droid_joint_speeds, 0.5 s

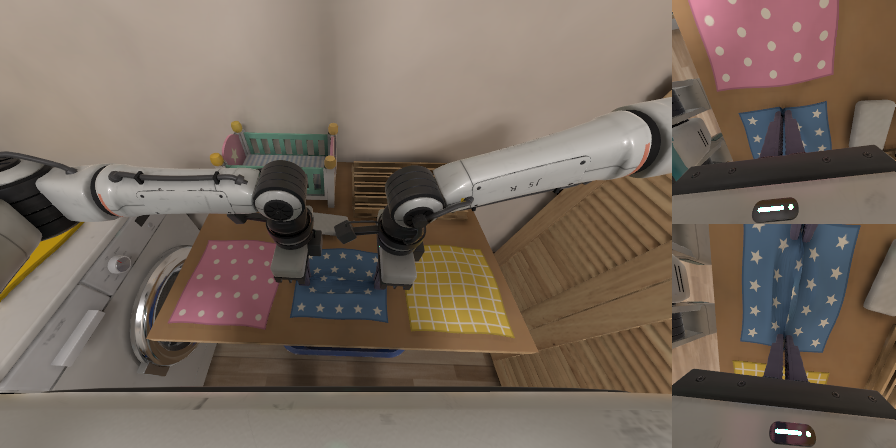R joints 101 29 -115 121 -91 68 4, 345 -95 6, 0 0 -100, 100 -6 0, 5. L joints 80 28 -91 116 79 -89 -5, 354 69 6, 0 0 -100, 100 -6 0, 5. Torso joints 391. Base. Head 0 52. Camera 144 0 465, 62 0 -79, 0 -100 0

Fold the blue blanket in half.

[0.00, -0.01, 0.00, 0.00, 0.00, 0.00, 0.00, 1.00, 0.00, 0.01, 0.01, -0.01, 0.01, 0.01, -0.01, 1.00, 0.000, 0.000, 0.000, 0.000, 0.00, 0.00]
